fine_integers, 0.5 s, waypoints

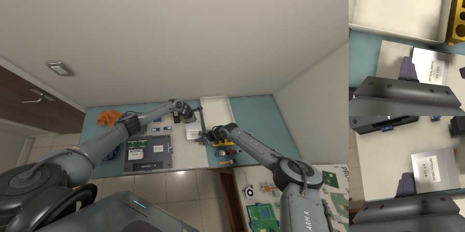R 425 -66 88, -24 41 -88, 87 50 0, 0. L 569 17 88, 23 -41 -88, -87 -50 0, 0. Base. Head 25 68. Camera 212 24 945, 34 16 -93, 42 -91 0
42475,-6639,8797,-13515,-23313,-3378,0,56859,1665,8835,24531,-14207,6095,0,0,0,0,4366,11864

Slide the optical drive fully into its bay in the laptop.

42425,-6555,8474,-13528,-23318,-3386,39,56921,1728,8478,24540,-14214,6105,0,-2,2,0,4360,11864
